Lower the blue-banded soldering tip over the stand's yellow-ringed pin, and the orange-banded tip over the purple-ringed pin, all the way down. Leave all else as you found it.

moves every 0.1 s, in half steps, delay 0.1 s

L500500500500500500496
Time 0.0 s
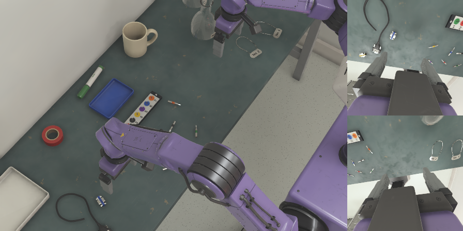C559 R551837516500600500558500582094e631807521 L475854414500600500558500582094e529752370

L508504511
L520508529498500498478
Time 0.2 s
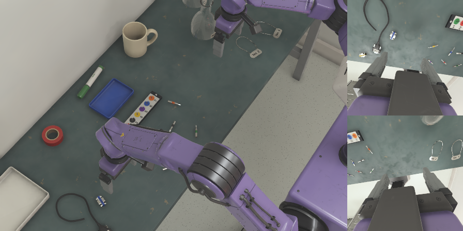C559 R551837516500600500558500582094e631807521 L475854414500600500558500582090e529752370

L540516556495502493500
L559522583492504489477
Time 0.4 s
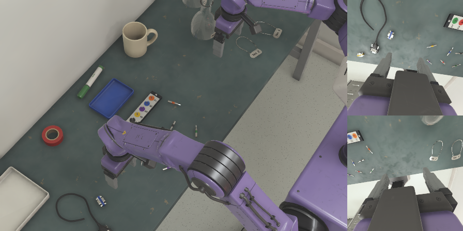C559 R551837516500600500558500582094e631807521 L477855417501600500558500582071e529753371

L570526601486506484500
L575528608483508479482
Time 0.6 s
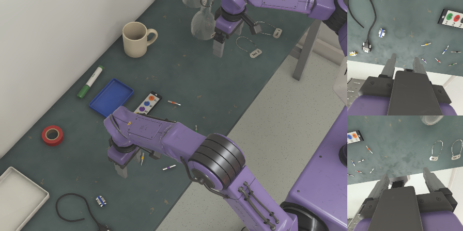C559 R551837516500600500558500582094e631807521 L484858427506600495559500581048e530756380

L575532608481510475500
L574536606482510473496
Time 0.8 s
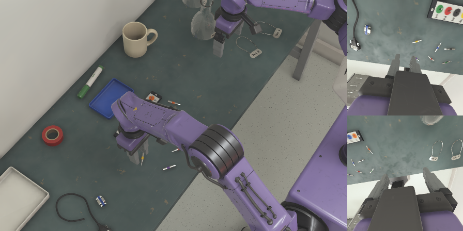C559 R551837516500600500558500582094e631807521 L491860437512599489561501579030e530762387

L570544603480510473500
L567554598480510473500
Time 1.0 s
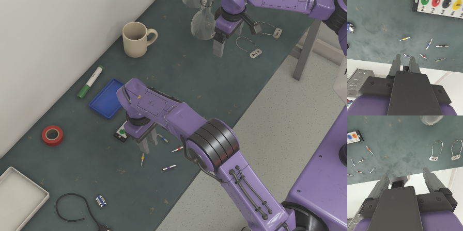C559 R551837516500600500558500582094e631807521 L497864446520596482564501577026e529771395

L557562583481510475500
L542564559486508482500
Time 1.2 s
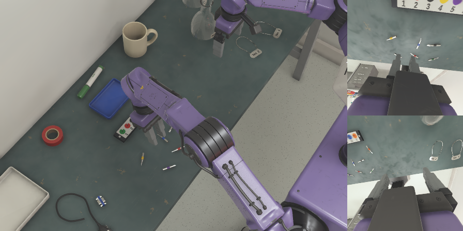C559 R551837516500600500558500582094e631807521 L501867452526594477566501575026e528777399

L523554534494504489500
L510540514
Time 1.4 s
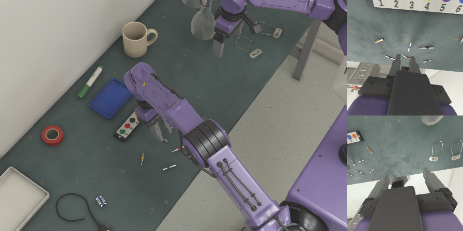C559 R551838516500600500558500582094e631807521 L505873457530591472568500574026e528789405

L501522504500500498500
L500510500
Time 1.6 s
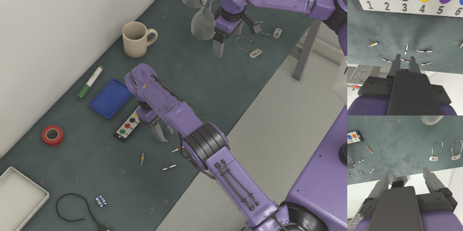C559 R551837516500600500558500582094e631807521 L506877458531591472568500574026e528796406

L500504500
hold
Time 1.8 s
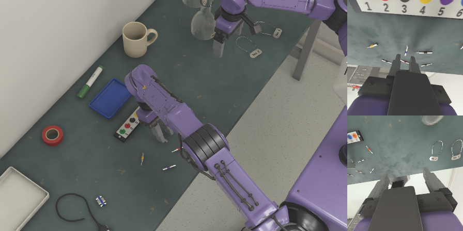C559 R551837516500600500558500582094e631807521 L506877458532590471568500573026e528797406

hold
L500510500500500500494
L500520500500500500488
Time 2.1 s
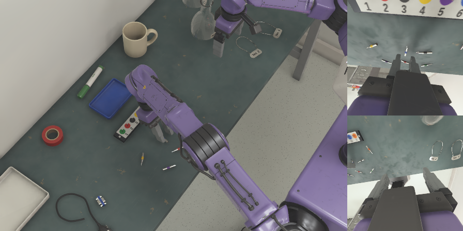C559 R551837516500600500558500582094e631807521 L506877458531591471568500573026e528797406

L500524500
L498520502
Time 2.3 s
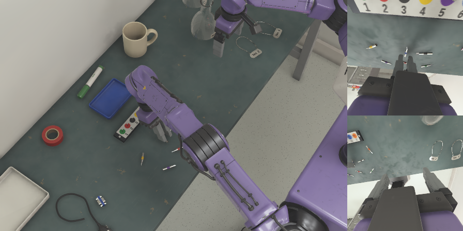C559 R551837516500600500558500582094e631807521 L506879458531590471568500573014e528798407

L500514500
L500508500
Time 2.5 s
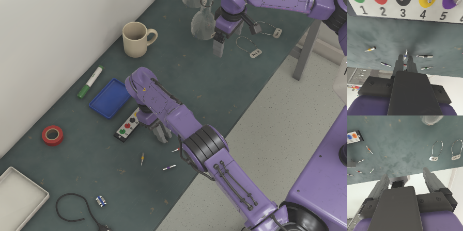C559 R551838516500600500558500582094e631807521 L506881458532590471568500573014e528800407

hold
L500502500
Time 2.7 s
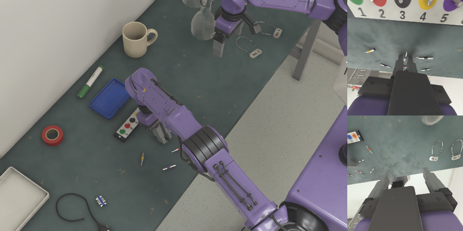C559 R551837516500600500558500582094e631807521 L506882458531591471568500574014e528800407

hold
L500500500500500500486
hold
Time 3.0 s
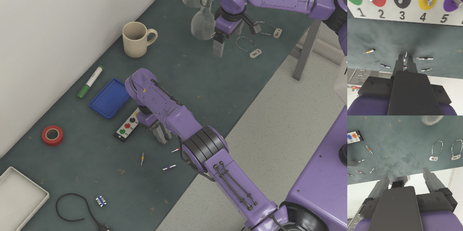C559 R551837516500600500558500582094e631807521 L506882458531591471568500573014e528801407

hold
hold
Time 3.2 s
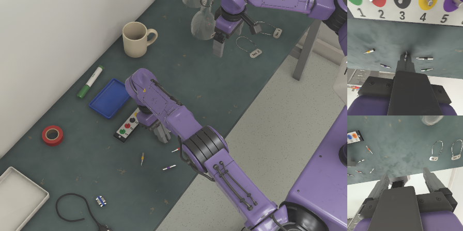C559 R551837516500600500558500582094e631807521 L506882458531591471568500574006e528801407

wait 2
L502490498500496500500
L505480497500488500500
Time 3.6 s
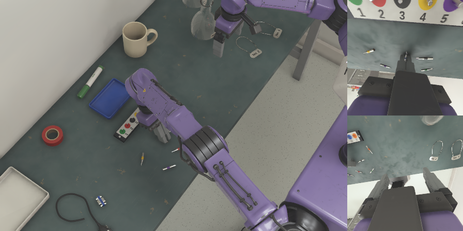C559 R551837516500600500558500582094e631807521 L506882458531591471568500574006e528801407

L509476493500468500500
L515480492500448500500
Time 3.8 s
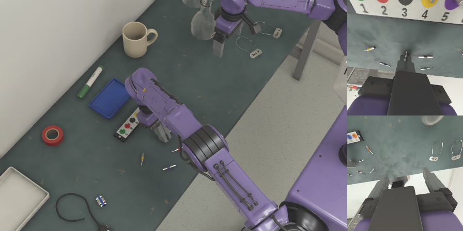C559 R551838516500600500558500582094e631807521 L507879458533591474562500578006e528796406

L515488492500432500500
L515494494500428500500
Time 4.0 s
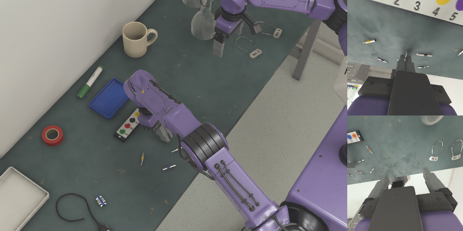C559 R551837516500600500558500582094e631807521 L508878457536591479551500586006e527794405

L515500494500428500500
L515506494500430500500
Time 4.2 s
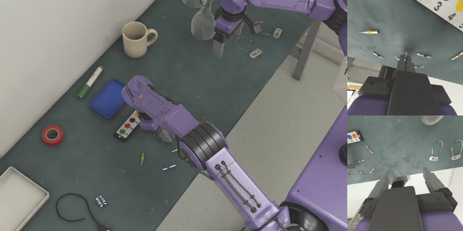C559 R551837516500600500558500582094e631807521 L509878457541591489525500597006e526786402

L513512494500444500500
L509516495500460500500
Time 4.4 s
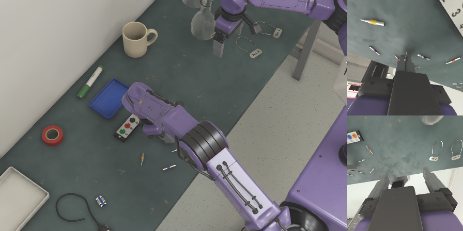C559 R551838516500600500558500582094e631807521 L510879456542591496509500600006e526784400

L505516497500478500500
L502514498500490500510
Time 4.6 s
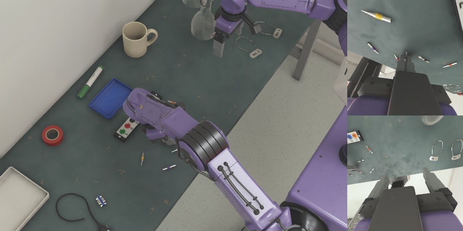C559 R551837516500600500558500582094e631807521 L511880456542591500498500600006e526781399

L502510500500498500508
hold
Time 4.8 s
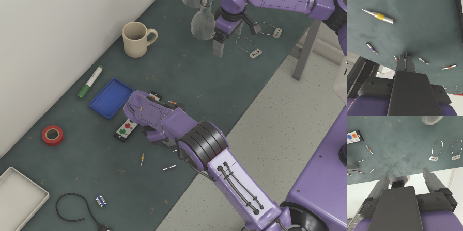C559 R551837516500600500558500582094e631807521 L511881456542591502495500600016e526781399

L500500500
hold
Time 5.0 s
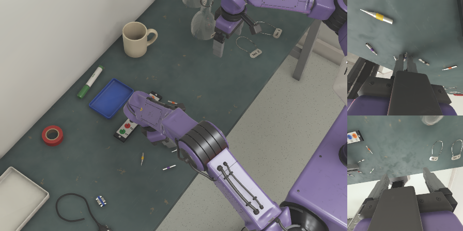C559 R551837516500600500558500582094e631807521 L511882456542591501496500600014e526782399

hold
L500486500501500490505
L500474500501500478512
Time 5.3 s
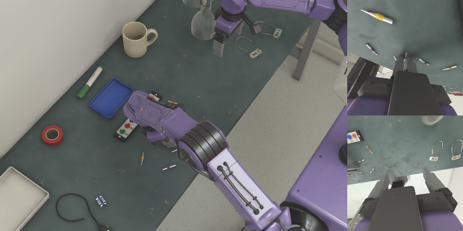C559 R551837516500600500558500582094e631807521 L511881456543590501496500600019e525782399

L500468500504500458500
L498474500504500446500
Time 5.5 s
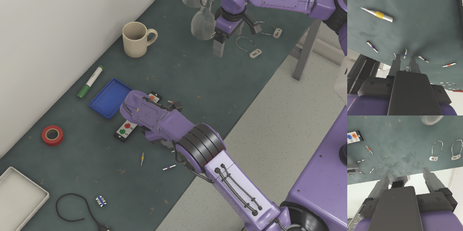C559 R551837516500600500558500582094e631807521 L511879456549587502496500600026e524782398

L496482499504500446500
L496490497502500456500
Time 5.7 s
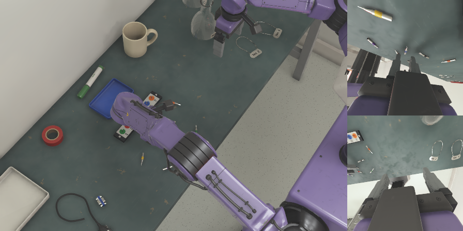C559 R551837516500600500558500582094e631807521 L511876456566575503496500600026e517793395

L498498498500500470500
L500500498501500482500
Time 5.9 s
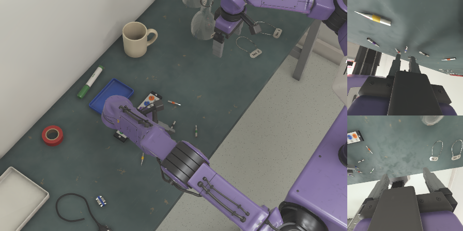C559 R551838516500600500558500582094e631807521 L511876456572569503496500600026e516797395

L502502498501500490500
L500502500
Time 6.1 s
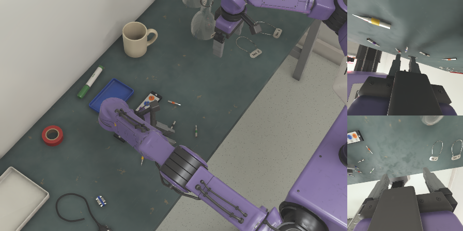C559 R551837516500600500558500582094e631807521 L511876456576565503496500600026e515803395

L500502500500500498500
hold
